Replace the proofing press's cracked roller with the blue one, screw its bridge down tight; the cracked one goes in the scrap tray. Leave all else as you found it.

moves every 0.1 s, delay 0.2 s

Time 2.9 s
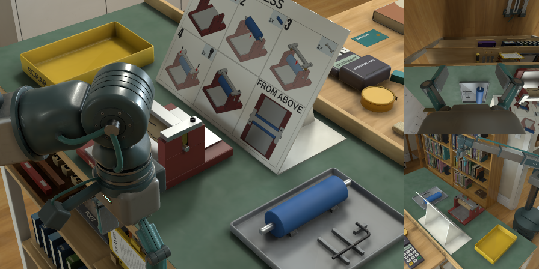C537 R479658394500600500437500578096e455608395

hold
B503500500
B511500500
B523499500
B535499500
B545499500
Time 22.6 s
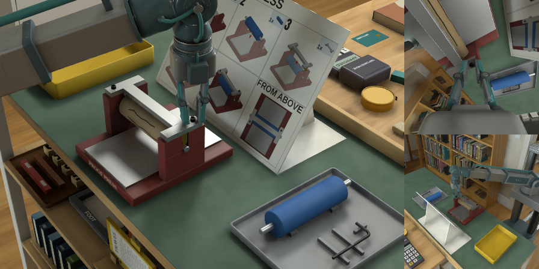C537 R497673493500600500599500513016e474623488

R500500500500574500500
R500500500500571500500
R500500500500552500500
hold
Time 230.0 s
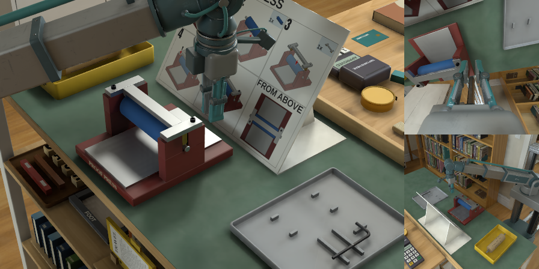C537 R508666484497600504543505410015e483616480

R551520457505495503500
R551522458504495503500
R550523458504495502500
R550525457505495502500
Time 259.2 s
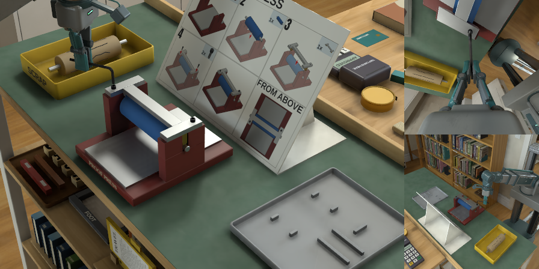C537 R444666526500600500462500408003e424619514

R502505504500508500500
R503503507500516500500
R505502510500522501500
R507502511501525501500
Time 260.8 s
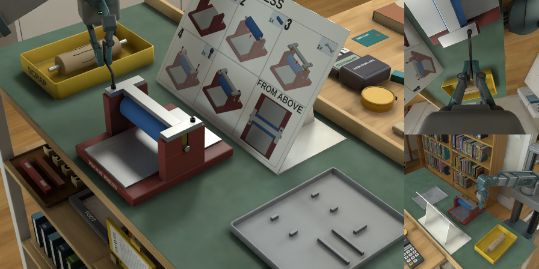C537 R453668535499600500406499467003e433620522

R515500501500527499500
R514500501499526500500
R511500500499519500500
hold
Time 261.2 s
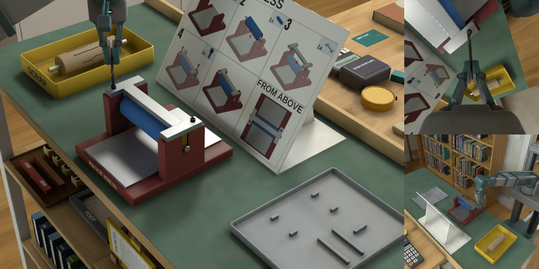C537 R457668535499600501400500495004e437620523

hold
hold
hold
R499501500500496499500
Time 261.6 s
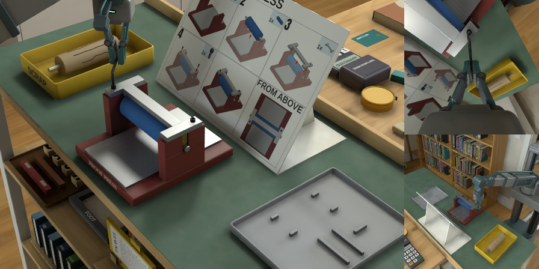C537 R459668535499600501400499510004e440620523

R496501500500490499500
R494502500500488499500
hold
R501501500500502500500
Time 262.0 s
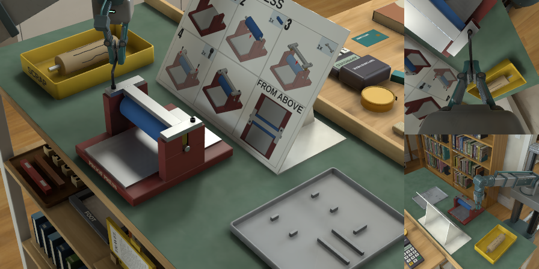C537 R459668536500600501400500504003e439620523

R507501499500513500500
R511501499500521500500
R512501498500524500500
R514501497500526500500
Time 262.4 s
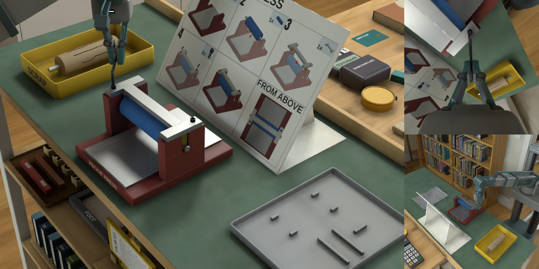C537 R459669536500600500400500507003e438620524

R515501496500527500500
R515501495500527500500
R515501494500527499500
R514501492499527499500
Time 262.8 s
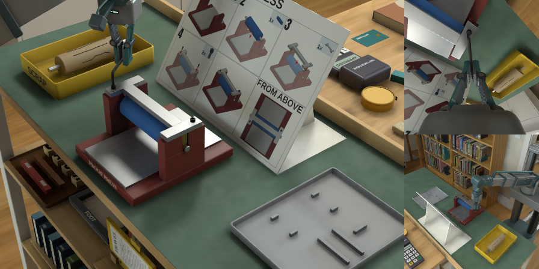C537 R463668535499600501405499533004e442620523

R514501491499528499500
R514501490499528499500
R513501489499528500500
R513501488499527500500
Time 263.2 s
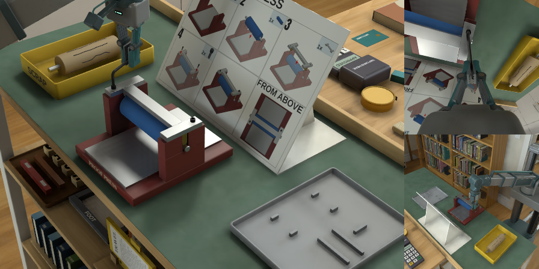C537 R466668533500600501418499557004e446620522

R512501487499527500500
R511501486499528499500
R511501485499528499500
R510501484499528499500
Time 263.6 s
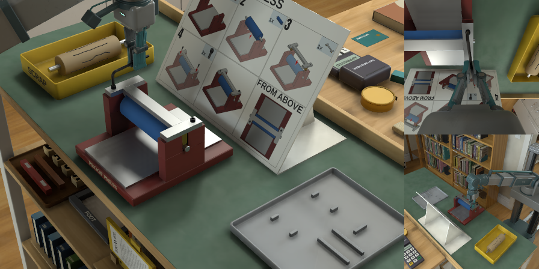C537 R470668531499600502437498578005e449620519

R509501483499528500500
R508501482498528500500
R507501482498528500500
R505501481498528500500
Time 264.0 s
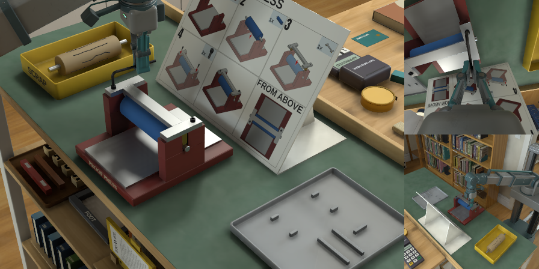C537 R472668527500600502461498592005e450620516

R504501480498528500500
R503501480498528500500
R502501480498527500500
R501501483498520500500
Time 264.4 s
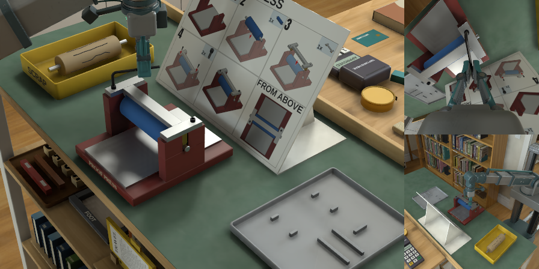C537 R473668523500600502489498599006e451620513

hold
hold
hold
hold
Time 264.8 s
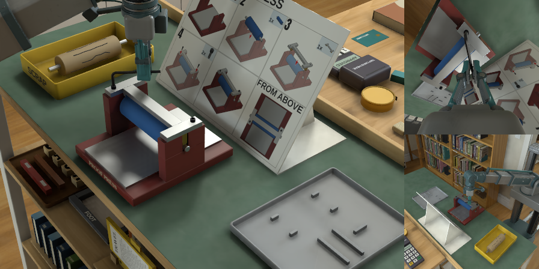C537 R474668521500600502507498600006e452620510

R500501495499497500500
R500502499499490500500
R499502502499484500500
R499502505499482500500
R499502506499485500500
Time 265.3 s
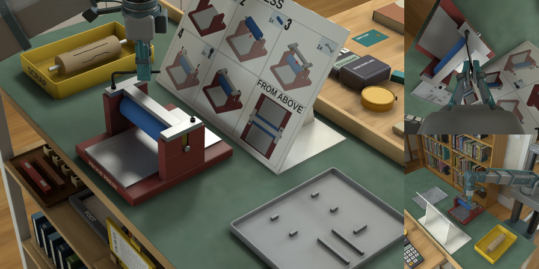C537 R474668521500600502503498600005e452620511

R499502505499488500514
R499502503
hold
hold
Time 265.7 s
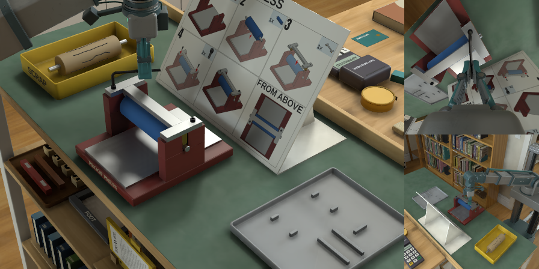C537 R474669522500600500486500599003e452620513

R500499500501499500500
R500499500507500503500
R501499500513500507500
R502500499518501509500
